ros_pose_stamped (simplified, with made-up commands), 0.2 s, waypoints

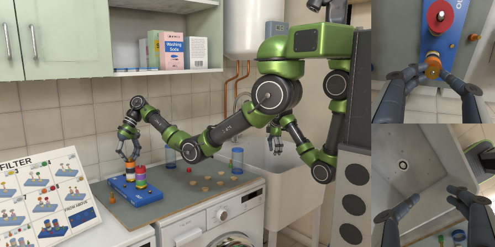R 443 -294 86, 0 0 -100, -87 49 0, 52, tips 0 -35 145, 12 34 147, -12 34 146. L 677 437 152, 0 0 -100, -5 100 0, 18, tips 0 19 144, 12 -18 146, -12 -16 146. Base. Camera -408 932 546, 78 -59 -21, -60 -80 -3
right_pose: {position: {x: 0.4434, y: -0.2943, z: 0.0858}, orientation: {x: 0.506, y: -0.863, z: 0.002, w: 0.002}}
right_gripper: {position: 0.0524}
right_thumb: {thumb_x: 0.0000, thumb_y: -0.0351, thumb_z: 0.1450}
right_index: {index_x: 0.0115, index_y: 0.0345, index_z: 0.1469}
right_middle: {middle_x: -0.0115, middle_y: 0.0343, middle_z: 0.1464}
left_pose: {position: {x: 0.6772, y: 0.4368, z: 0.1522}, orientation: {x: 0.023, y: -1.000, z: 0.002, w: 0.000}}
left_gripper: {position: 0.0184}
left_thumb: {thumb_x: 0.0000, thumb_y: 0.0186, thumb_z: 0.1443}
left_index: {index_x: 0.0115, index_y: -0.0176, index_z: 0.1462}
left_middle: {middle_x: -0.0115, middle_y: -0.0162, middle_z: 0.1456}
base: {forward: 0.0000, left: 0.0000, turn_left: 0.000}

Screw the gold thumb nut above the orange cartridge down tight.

right_pose: {position: {x: 0.4435, y: -0.2944, z: 0.0856}, orientation: {x: 0.506, y: -0.863, z: 0.001, w: 0.002}}
right_gripper: {position: 0.0531}
right_thumb: {thumb_x: 0.0000, thumb_y: -0.0353, thumb_z: 0.1450}
right_index: {index_x: 0.0115, index_y: 0.0353, index_z: 0.1469}
right_middle: {middle_x: -0.0115, middle_y: 0.0346, middle_z: 0.1465}
left_pose: {position: {x: 0.6774, y: 0.4354, z: 0.1464}, orientation: {x: -0.142, y: -0.990, z: -0.002, w: -0.001}}
left_gripper: {position: 0.0032}
left_thumb: {thumb_x: 0.0000, thumb_y: -0.0150, thumb_z: 0.1255}
left_index: {index_x: 0.0115, index_y: 0.0098, index_z: 0.1333}
left_middle: {middle_x: -0.0115, middle_y: 0.0087, middle_z: 0.1335}
base: {forward: 0.0001, left: 0.0000, turn_left: 0.000}
